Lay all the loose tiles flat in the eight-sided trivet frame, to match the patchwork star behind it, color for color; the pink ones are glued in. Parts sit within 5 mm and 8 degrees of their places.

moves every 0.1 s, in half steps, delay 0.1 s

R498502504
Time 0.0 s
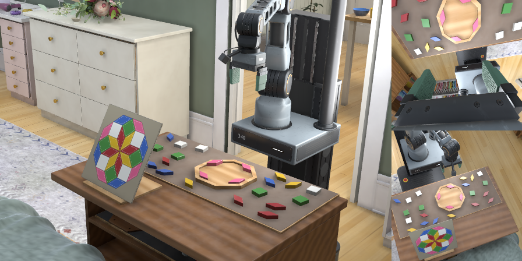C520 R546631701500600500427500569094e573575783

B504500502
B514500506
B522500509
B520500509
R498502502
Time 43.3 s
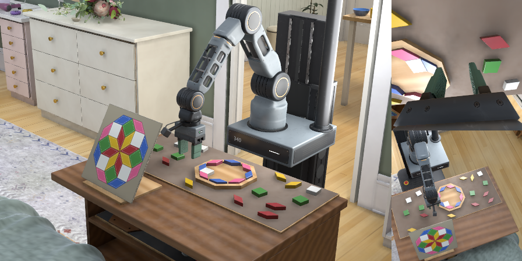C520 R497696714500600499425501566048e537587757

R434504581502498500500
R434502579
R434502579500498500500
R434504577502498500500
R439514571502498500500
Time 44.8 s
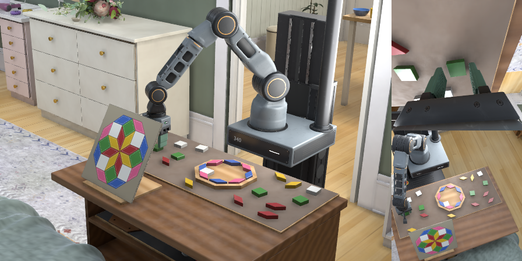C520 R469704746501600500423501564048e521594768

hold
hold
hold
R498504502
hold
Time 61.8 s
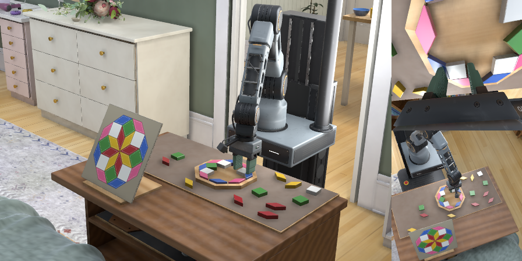C520 R546702694500600500426500567049e558585747

hold
hold
hold
hold
R498488502
R500474500500500500506
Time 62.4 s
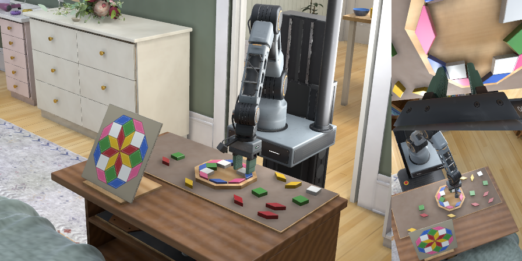C520 R546701694500600500426500567042e558584747

R517472490
R539478479500498500500
R563488465500496500500
R578498457
R586502452500496498500
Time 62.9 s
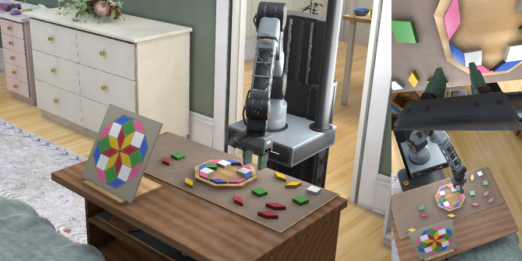C520 R558696687499600500425499566048e564583747

R588502452500496498500
R588502452498496498500
R586502452498496498500
R586502452500496498500
R586504452500496500500
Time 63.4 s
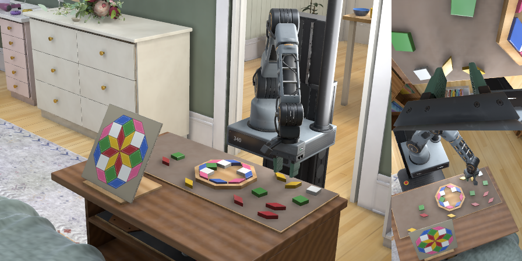C520 R582696674500600500422500563048e573588740

R580514457500496500500
R567522464498496498500
R546526473
R528524485
R513514494
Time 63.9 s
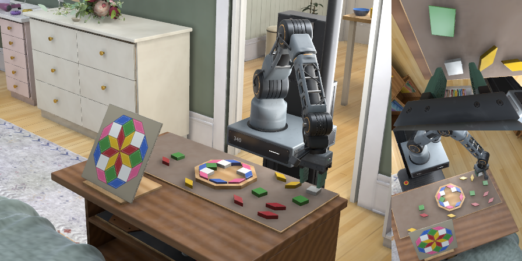C520 R598701666500600500421500561048e581595732

hold
R498502502
hold
R496504501
R496514503500498500500
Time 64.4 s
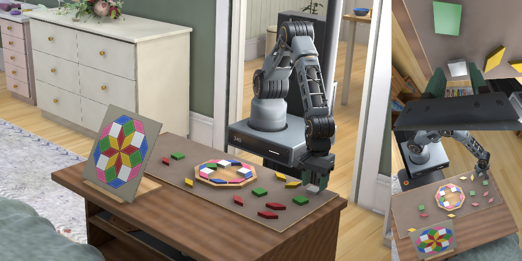C520 R599702665500600500421500561048e581595731

R495524505
R495520505
hold
hold
R498500502500500500481
R498502502
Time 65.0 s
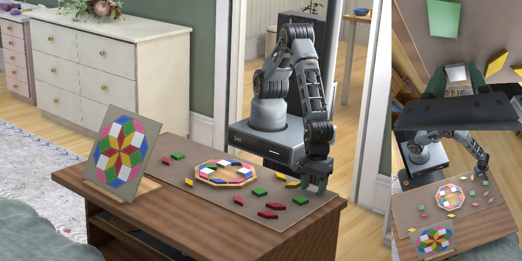C520 R598705666500600500420500560048e581597730

hold
hold
hold
hold
hold
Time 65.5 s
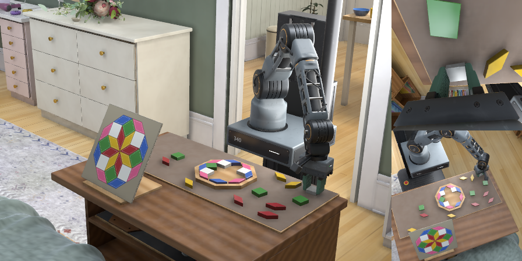C520 R598705666500600500420500560035e581597730

hold
hold
hold
R500500504
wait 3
R498480502
R494458503
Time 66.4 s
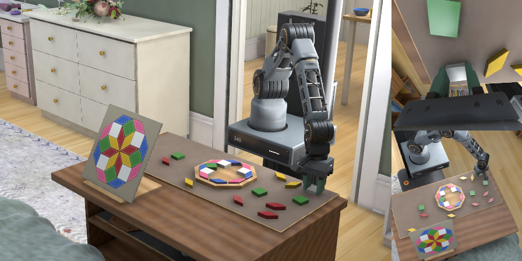C520 R599704666500600500420500560035e581596731

R475454507
R452466510500502500500
R428482515500504500500
R411494519500504500500
R403500522500504500500
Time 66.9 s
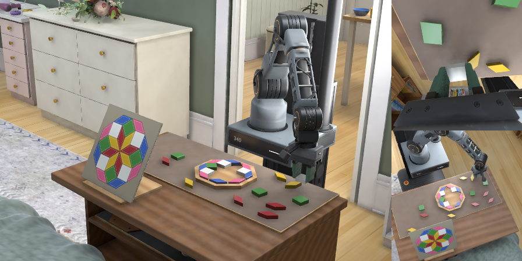C520 R585696669500600500422500562035e574590737

R401502522502504500500
R401502522502504500500
R401502520500504500500
R403500522500504502500
R403500522500504502500
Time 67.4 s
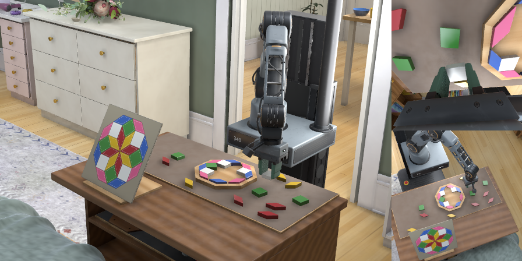C520 R559696674500600500424500565035e564588739

R403502522500504500500
R403504520500504500500
R411510519
R425514517502502502500
R444514511
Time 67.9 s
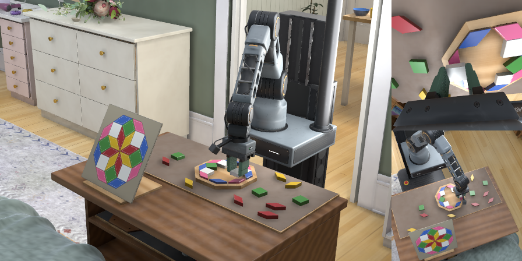C520 R535697678500600500426500567035e553590740

R465514508500502500500
R483510506
R494504503
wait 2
R498504500
R500508498
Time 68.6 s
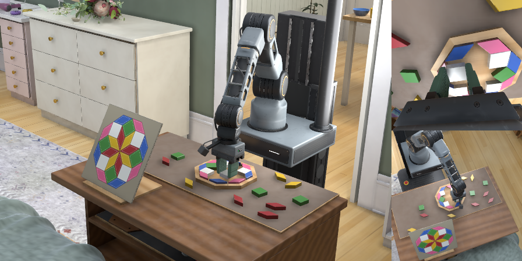C520 R531699679500600500427500568035e551591739

R500514500
R498516500
R496514500
R496510498500500500514
R498506500500500500507
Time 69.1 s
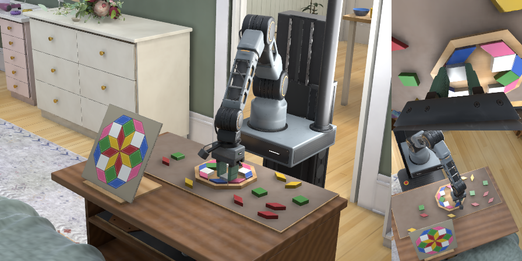C520 R531702678500600500427500568035e550593737

R498504500
hold
hold
hold
hold
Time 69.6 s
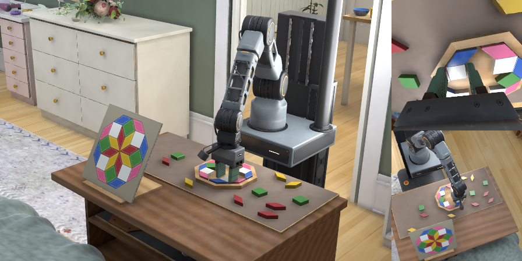C520 R531702678500600500427500568042e550593737

hold
R500488502
R502476500500502500506
R518472488500506500500
R540478473500510500500
R564488457500516498500
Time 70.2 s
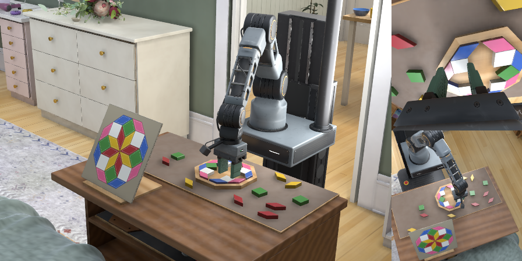C520 R535697675500600500429499571047e553591738

R577498449498520498500
R577512449500520500500
R566522456500518500500
R548526468500512498500
R531524480498508498500
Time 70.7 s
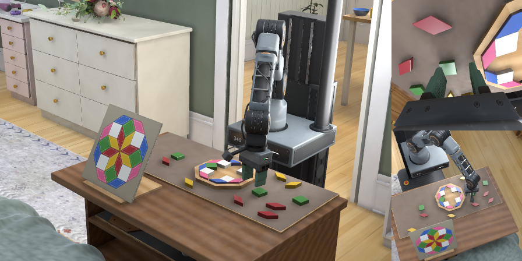C520 R554700663500600501442499581048e561596731

R513514492
hold
hold
hold
R498516502
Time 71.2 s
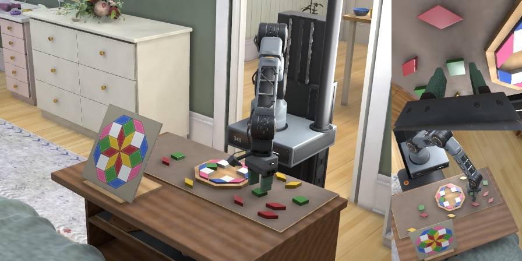C520 R556701662500600500443500582048e561597730

R498528500500500500481
R498524500
hold
hold
hold
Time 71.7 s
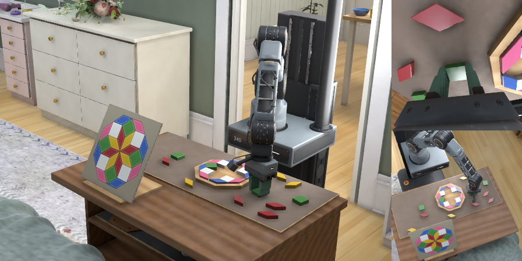C520 R556705661500600500443500582035e561599728

hold
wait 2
R498480502
R498460504
R492456513500508500500
R485466524500516500500
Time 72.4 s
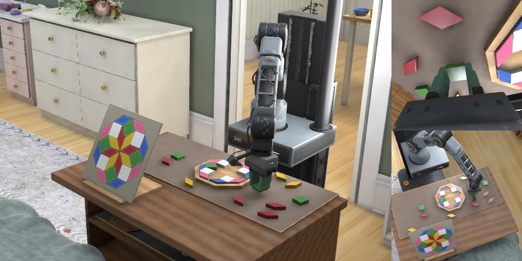C520 R555698662500600500445500584035e562595731

R476482535500524500500
R470496545500530498500
R470502547500534498500
R470502547500534500500
R470504547500532500500
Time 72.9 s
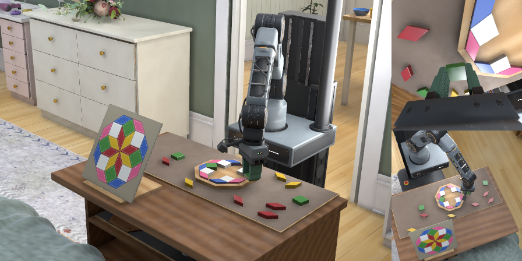C520 R548696673500600500470500595035e559590738

R470508547500532500500
R473512543502530500500
R476512535500526500500
R481512526500518500500
R488510519500512500500
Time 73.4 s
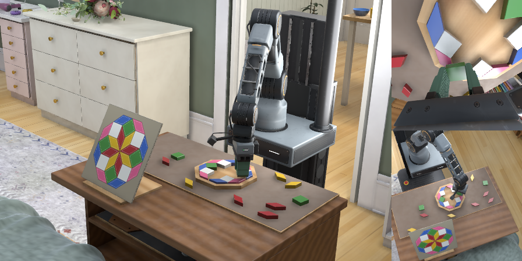C520 R542698682500600500494500600035e556588742

hold
hold
R498502502
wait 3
R498504504
R498508504500498498500
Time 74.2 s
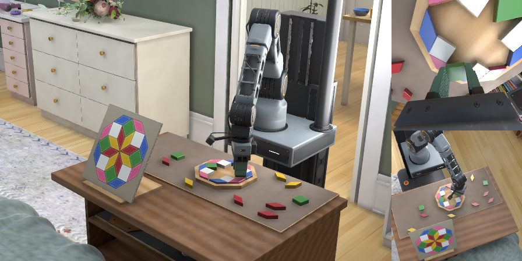C520 R541699684500600500497500600035e556588742

R498512504
R498516502
R500514500
R500510500500500500515
R500506500500500500507
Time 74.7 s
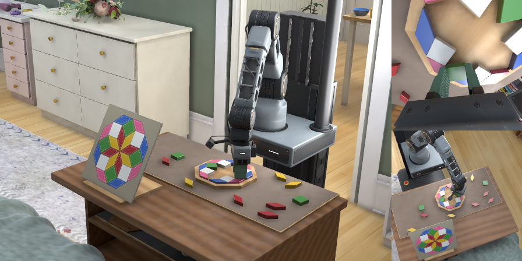C520 R542702684500600500496500600035e555589741

hold
hold
hold
hold
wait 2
R496488501
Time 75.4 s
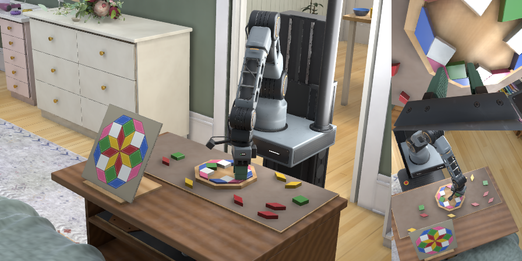C520 R542702683500600500496500600042e556589740

R500474500500498500506
R513472490500492500500
R531478474500486500500
R552488458500480500500
R565498450500476500500
